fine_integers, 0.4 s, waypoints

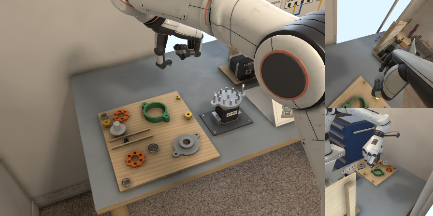R 714 -76 163, 2 0 -100, 6 -100 0, 17, tips 24 39 154, 24 92 156, 9 61 104, -14 57 93, -30 56 84. Camera 107 315 635, 65 -35 -67, -53 -85 -7
71401,-7621,16285,31389,982,372,1672,2403,3878,15383,2443,9216,15570,876,6144,10442,-1396,5735,9316,-3038,5561,8408

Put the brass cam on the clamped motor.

71772,-7970,9041,31319,981,194,1876,2369,3830,15446,2405,9558,15633,876,6144,10542,-1396,5735,9416,-2954,5533,8458
